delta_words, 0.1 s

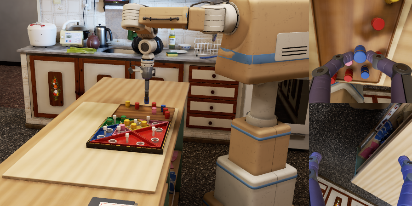R 363 258 1865, 0 100 0, -89 0 -46, 126, tips 0 -74 146, 0 74 147. L -23 503 1625, 0 100 0, -1 0 100, 16, tips 0 16 146, 0 -17 146. Base. Camera 1430, 1 31 95, 100 -3 0

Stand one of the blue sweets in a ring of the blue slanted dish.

R right 0 L left 14 up 14 near 27 ccw 1 close 15t500492497i500513495 B500500500
